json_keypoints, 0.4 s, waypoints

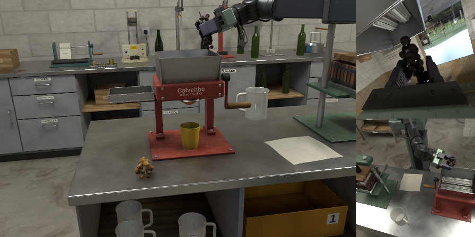R 662 513 429, 3 93 -38, -96 14 25, 45. Base. Camera -433 770 515, 93 -14 -34, -15 -99 -3
{"arm": {"points": [657.8, 401.8, 474.2, 693.1, 508.3, 420.8, 630.7, 517.3, 437.1]}, "base": [0.0, 0.0, 0.000]}

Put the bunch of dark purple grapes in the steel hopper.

{"arm": {"points": [708.3, 470.3, 454.2, 717.3, 547.9, 357.8, 660.0, 558.7, 381.8]}}
